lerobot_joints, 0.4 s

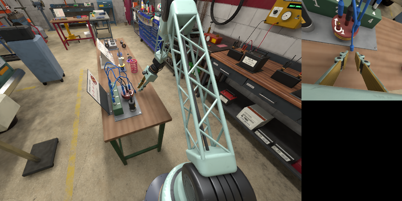R joints 14 53 97 59 38 -152, 909 -31 866, 24 48 -84, 97 -9 23, 30. Torso joints 154. Camera 56 180 1585, 65 -25 -72, -36 -93 0
{"j1.pos": 13.6, "j2.pos": 53.1, "j3.pos": 97.0, "j4.pos": 58.8, "j5.pos": 37.6, "j6.pos": -152.4, "grip.pos": 17, "t1.pos": 154.3}

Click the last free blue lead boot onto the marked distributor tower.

{"j1.pos": 13.6, "j2.pos": 54.5, "j3.pos": 96.6, "j4.pos": 62.3, "j5.pos": 37.9, "j6.pos": -157.6, "grip.pos": 17, "t1.pos": 154.5}
